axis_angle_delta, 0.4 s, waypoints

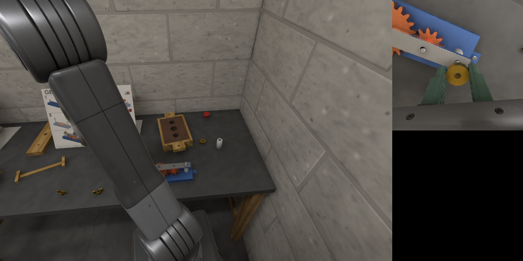R 409 128 102, 0 0 -100, -31 95 0, 28. Base. Camera -89 -22 705, 70 -20 -69, -27 -96 0

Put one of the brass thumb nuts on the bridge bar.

position: 0.0 0.0 -0.8; rotation: -0.07 -0.03 -1.00 0.3; gripper: 0.0
base: 0.0 0.1 0.0
